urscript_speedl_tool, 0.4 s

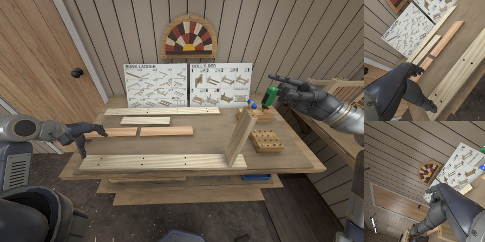R 270 179 331, -96 -22 15, 14 7 99, 71, tips 15 -12 123, 15 105 124, 6 43 74, -10 40 66, -21 39 60. L -355 440 323, -1 100 0, -32 0 -95, 96, tips 15 9 124, 21 -103 125, 4 -102 126, -12 -103 121, -28 -102 103. Base. Head 10 44. Camera 1418, 0 69 72, 100 0 0

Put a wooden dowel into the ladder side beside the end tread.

speedl(in_tool([-0.002, 0.001, 0.002, 0.04, -0.17, -0.05]), a=5) # right
rq_move(121) # right
set_thumb([0.000, 0.043, 0.005]) # right
set_index([0.000, -0.028, 0.005]) # right
set_middle([0.000, 0.000, 0.000]) # right
set_ring([0.000, 0.000, 0.000]) # right
set_little([0.000, 0.000, 0.000]) # right
speedl(in_tool([0.000, 0.000, 0.000, 0.00, 0.00, 0.00]), a=5) # left
rq_move(0) # left
set_thumb([0.000, 0.000, 0.000]) # left
set_index([0.000, 0.000, 0.000]) # left
set_middle([0.000, 0.000, 0.000]) # left
set_ring([0.000, 0.000, 0.000]) # left
set_little([0.000, 0.000, 0.000]) # left
set_base([0.000, 0.000, 0.000])
set_head([0.00, 0.00])
